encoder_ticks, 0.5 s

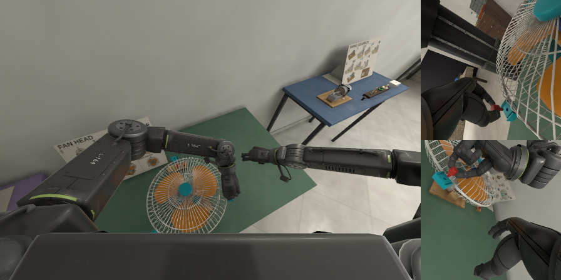R joints 79 66 -121 117 49 -11 -8, 423 -191 212, 32 2 -95, 24 97 10, 61, tips 13 3 105, 20 76 106, 6 76 105, -8 34 55, -18 33 50. L joints 69 9 -106 91 -65 65 60, 278 -86 206, -9 -34 -94, 99 -8 -6, 3, tips 13 -28 104, 13 -50 105, 5 -38 53, -8 -36 47, -18 -35 43. Torso joints 870. Base. Head 0 54. Camera 126 -2 790, 58 0 -81, 0 -100 0
2946,2798,670,3375,2605,1922,1959,61,13,3,105,20,76,106,6,76,105,-8,34,55,-18,33,50,2828,2149,842,3083,1308,2791,2729,3,13,-28,104,13,-50,105,5,-38,53,-8,-36,47,-18,-35,43,870,0,0,2048,2049,2666

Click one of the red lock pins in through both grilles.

2946,2798,669,3375,2605,1923,1959,61,13,3,105,20,76,105,6,76,105,-8,34,55,-18,33,50,2823,2149,838,3080,1304,2789,2723,0,14,-39,100,15,-40,101,5,-38,53,-8,-36,47,-18,-35,43,870,0,0,2048,2051,2667
